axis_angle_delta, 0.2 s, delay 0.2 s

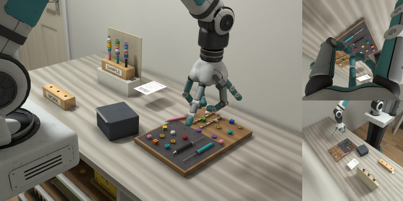R 569 -116 191, 0 0 -100, 3 100 0, 14, tips 0 -15 132, 113 -36 130, 9 12 132, -9 12 133, -113 -36 130. Base. Camera -111 -565 622, 64 62 -46, 71 -70 3

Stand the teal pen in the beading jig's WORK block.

position: 0.0 0.1 -3.6; rotation: -0.19 -0.98 -0.08 0.1; gripper: 1.4; thumb: 0.0 0.0 0.0; index: 0.0 0.0 0.0; middle: -0.1 0.0 0.0; ring: 0.0 0.0 0.0; little: 0.0 0.0 0.0
base: 0.0 0.0 0.0
